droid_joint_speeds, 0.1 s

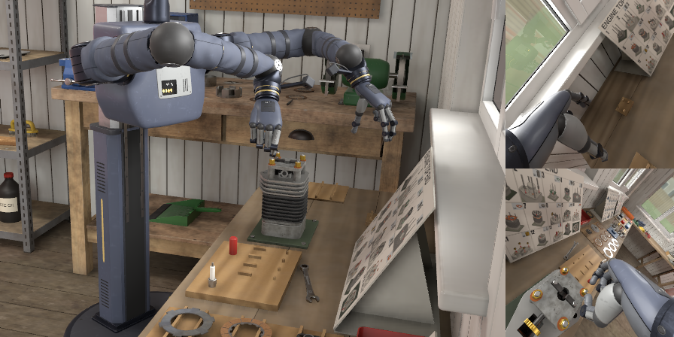R joints 104 9 -104 102 78 -104 140, 491 -25 194, 1 0 -100, 65 -76 0, 9, tips 17 29 106, 18 65 107, 6 43 74, -10 41 66, -21 39 60. L joints 104 70 -104 109 70 -59 43, 555 332 208, -1 0 -100, -100 4 1, 94, tips 15 8 124, 24 -101 125, 6 -101 125, -10 -41 66, -21 -39 60. Torso joints 639. Base. Camera 1395 -1182 608, -61 74 -29, 76 65 4

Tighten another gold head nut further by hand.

[0.06, 0.13, 0.02, 0.30, -0.25, 0.24, -0.48, 0.90, 0.000, 0.000, 0.000, 0.000, 0.000, 0.000, 0.000, 0.000, 0.000, 0.000, 0.000, 0.000, 0.000, 0.000, 0.000, 0.00, 0.01, 0.00, 0.01, 0.00, 0.00, 0.00, 0.02, 0.000, 0.000, 0.000, 0.000, 0.000, 0.000, 0.000, 0.000, 0.000, 0.000, 0.000, 0.000, 0.000, 0.000, 0.000, 0.000, 0.000, 0.000, 0.00]
